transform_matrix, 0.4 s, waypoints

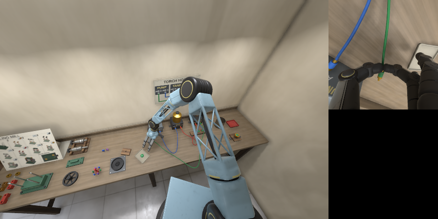R 509 478 852, -9 13 -99, -95 28 12, 0, tips 0 -12 159, 30 95 176, 0 9 161, -30 95 176. Base. Head 15 45. Camera 19 225 1814, 68 19 -71, 27 -96 0
matrix: -0.294 -0.952 -0.089 0.509 -0.951 0.282 0.126 0.478 -0.095 0.122 -0.988 0.852; gripper: 0.000; thumb: 0.000 -0.012 0.159; index: 0.030 0.095 0.176; middle: 0.000 0.009 0.161; ring: -0.030 0.095 0.176
base: 0.000 0.000 0.000
head: 0.268 0.784

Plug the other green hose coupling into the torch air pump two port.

matrix: -0.615 -0.789 -0.012 0.524 -0.783 0.608 0.134 0.472 -0.098 0.092 -0.991 0.846; thumb: 0.000 0.002 0.150; middle: 0.000 -0.012 0.147; ring: -0.030 0.096 0.175
